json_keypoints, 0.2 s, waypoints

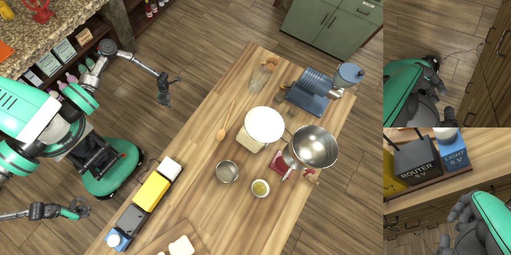R 421 -153 1025, -5 78 -62, 82 -32 -47, 10, tips 17 29 106, 17 65 108, 7 44 74, -10 40 66, -21 39 59. L 344 535 901, 64 -49 -59, 56 -23 80, 11, tips 17 -29 106, 18 -65 107, 7 -44 74, -10 -41 66, -22 -39 59. Base. Camera 860 108 2203, -23 29 -93, 78 62 1
{"right": {"points": [426.7, -247.1, 1099.2, 408.2, -148.3, 1032.0, 433.2, -158.1, 1017.6], "thumb": [17.4, 28.9, 106.2], "index": [17.5, 65.0, 108.0], "middle": [6.6, 43.7, 73.8], "ring": [-9.7, 40.1, 66.0], "little": [-21.5, 39.1, 59.4]}, "left": {"points": [267.4, 594.0, 971.4, 352.8, 531.3, 913.0, 335.8, 538.4, 888.6], "thumb": [17.3, -28.8, 106.2], "index": [17.5, -65.0, 107.4], "middle": [6.7, -43.7, 73.6], "ring": [-9.7, -40.6, 65.9], "little": [-21.6, -38.9, 59.2]}, "base": [0.0, 0.0, 0.000]}

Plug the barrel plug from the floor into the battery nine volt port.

{"right": {"points": [426.8, -247.0, 1099.2, 408.3, -148.2, 1032.0, 433.2, -158.0, 1017.5]}, "left": {"points": [251.8, 608.2, 920.0, 343.6, 551.4, 865.4, 326.4, 555.8, 840.5]}, "base": [0.3, 0.1, 0.001]}
